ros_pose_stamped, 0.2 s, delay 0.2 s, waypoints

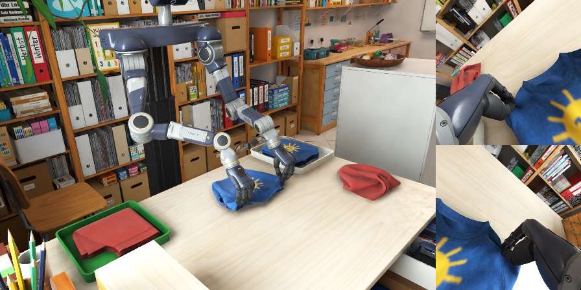R 620 -102 40, -4 0 -100, 100 -8 -4, 0, tips 16 35 124, 21 48 125, 6 46 125, -12 47 122, -28 49 109. L 613 132 39, -3 0 -100, -100 -6 3, 0, tips 15 -36 124, 21 -50 126, 5 -49 125, -12 -47 122, -27 -48 109. Base. Camera 1369 -881 717, -69 61 -38, 67 74 -5
right_pose: {position: {x: 0.6196, y: -0.1018, z: 0.0401}, orientation: {x: -0.735, y: -0.678, z: 0.012, w: 0.013}}
right_gripper: {position: 0.0000}
right_thumb: {thumb_x: 0.0160, thumb_y: 0.0346, thumb_z: 0.1241}
right_index: {index_x: 0.0215, index_y: 0.0479, index_z: 0.1249}
right_middle: {middle_x: 0.0063, middle_y: 0.0461, middle_z: 0.1250}
right_ring: {ring_x: -0.0124, ring_y: 0.0469, ring_z: 0.1217}
right_little: {little_x: -0.0279, little_y: 0.0488, little_z: 0.1090}
left_pose: {position: {x: 0.6129, y: 0.1324, z: 0.0388}, orientation: {x: 0.729, y: -0.684, z: -0.011, w: 0.011}}
left_gripper: {position: 0.0000}
left_thumb: {thumb_x: 0.0150, thumb_y: -0.0362, thumb_z: 0.1239}
left_index: {index_x: 0.0214, index_y: -0.0498, index_z: 0.1255}
left_middle: {middle_x: 0.0054, middle_y: -0.0486, middle_z: 0.1248}
left_ring: {ring_x: -0.0124, ring_y: -0.0466, ring_z: 0.1220}
left_little: {little_x: -0.0271, little_y: -0.0484, little_z: 0.1092}
base: {forward: 0.0000, left: 0.0000, turn_left: 0.000}

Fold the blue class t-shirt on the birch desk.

right_pose: {position: {x: 0.6107, y: -0.1035, z: 0.0757}, orientation: {x: -0.730, y: -0.683, z: -0.005, w: -0.004}}
right_gripper: {position: 0.0003}
right_thumb: {thumb_x: 0.0192, thumb_y: 0.0665, thumb_z: 0.1098}
right_index: {index_x: 0.0191, index_y: 0.0297, index_z: 0.1158}
right_middle: {middle_x: 0.0048, middle_y: 0.0377, middle_z: 0.1200}
right_ring: {ring_x: -0.0124, ring_y: 0.0468, ring_z: 0.1217}
right_little: {little_x: -0.0278, little_y: 0.0487, little_z: 0.1090}
left_pose: {position: {x: 0.6083, y: 0.1336, z: 0.0756}, orientation: {x: 0.720, y: -0.694, z: 0.008, w: -0.007}}
left_thumb: {thumb_x: 0.0189, thumb_y: -0.0682, thumb_z: 0.1089}
left_index: {index_x: 0.0191, index_y: -0.0297, index_z: 0.1162}
left_middle: {middle_x: 0.0051, middle_y: -0.0399, middle_z: 0.1202}
left_ring: {ring_x: -0.0124, ring_y: -0.0464, ring_z: 0.1220}
left_little: {little_x: -0.0270, little_y: -0.0484, little_z: 0.1092}
base: {forward: 0.0005, left: -0.0001, turn_left: 0.000}
